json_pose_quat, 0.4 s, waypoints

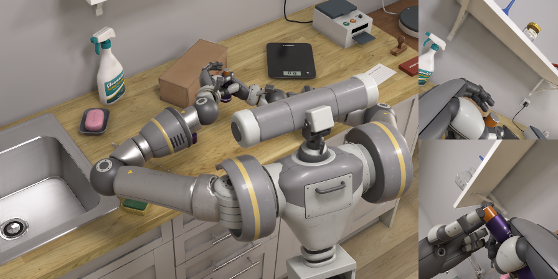R 611 89 218, -18 98 5, 92 15 35, 0, tips 0 48 93, 15 33 77, 5 32 62, -7 22 59, -14 24 65. L 620 44 266, 43 -89 -16, -90 -42 -8, 32, tips 13 -17 104, 20 -62 105, 5 -61 105, -9 -34 53, -18 -33 48. Camera -750 573 1335, 70 -24 -67, -34 -94 -1
{"right": {"position": [0.611, 0.089, 0.218], "rotation": [0.465, -0.337, -0.600, -0.557], "gripper": 0.000, "thumb": [0.000, 0.048, 0.093], "index": [0.015, 0.033, 0.077], "middle": [0.005, 0.032, 0.062], "ring": [-0.007, 0.022, 0.059], "little": [-0.014, 0.024, 0.065]}, "left": {"position": [0.620, 0.044, 0.266], "rotation": [0.323, 0.629, -0.429, 0.563], "gripper": 0.032, "thumb": [0.013, -0.017, 0.104], "index": [0.020, -0.062, 0.105], "middle": [0.005, -0.061, 0.105], "ring": [-0.009, -0.034, 0.053], "little": [-0.018, -0.033, 0.048]}}

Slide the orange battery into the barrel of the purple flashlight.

{"right": {"rotation": [0.465, -0.337, -0.600, -0.556], "thumb": [0.008, 0.074, 0.073], "index": [0.014, 0.031, 0.075], "middle": [0.006, 0.028, 0.058], "ring": [-0.008, 0.023, 0.052], "little": [-0.013, 0.023, 0.059]}, "left": {"position": [0.618, 0.051, 0.269], "gripper": 0.034, "thumb": [0.013, -0.015, 0.104], "index": [0.020, -0.064, 0.105], "middle": [0.005, -0.063, 0.105], "ring": [-0.008, -0.034, 0.056], "little": [-0.018, -0.033, 0.050]}}
